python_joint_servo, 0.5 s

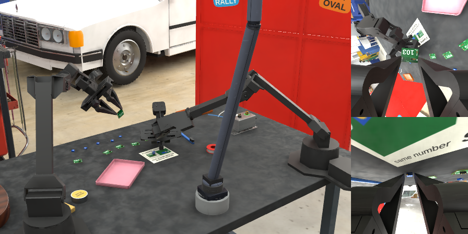R joints 61 51 64 -56 67 103, 475 -46 15, 74 -24 -63, 31 95 -1, 17. L joints 25 25 76 49 77 -21, 447 126 181, -21 -71 -67, 49 52 -70, 29. Camera -1039 641 783, 83 -42 -38, -45 -89 -1
right.servo_j([1.062, 0.893, 1.114, -0.985, 1.162, 1.803])
right.gripper.move(0.017)
left.servo_j([0.434, 0.431, 1.332, 0.853, 1.335, -0.373])
left.gripper.move(0.029)

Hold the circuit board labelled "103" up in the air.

right.servo_j([1.096, 0.779, 1.193, -0.953, 1.167, 1.484])
right.gripper.move(0.014)
left.servo_j([0.473, 0.478, 1.340, 0.892, 1.249, -0.400])
left.gripper.move(0.024)
